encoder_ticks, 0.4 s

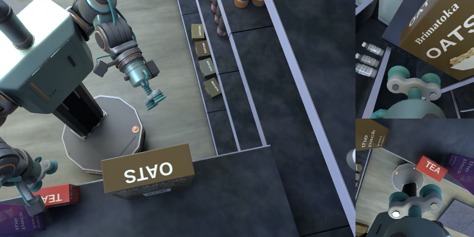R joints 164 16 14 72 -77 -109 85, 455 -238 1496, 0 0 -100, 0 -100 0, 40. L joints 155 25 71 109 52 12 -86, 556 42 1513, 91 -32 -26, -35 -25 -90, 40. Torso joints 789. Camera 740 -126 2119, -19 26 -95, 80 60 0
3909,2226,2208,2871,1177,805,3020,40,3807,2332,2855,3290,2635,2186,1070,40,789

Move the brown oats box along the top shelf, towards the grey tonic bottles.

3908,2227,2207,2871,1177,805,3020,40,3717,2359,2833,3296,2348,2310,718,40,789
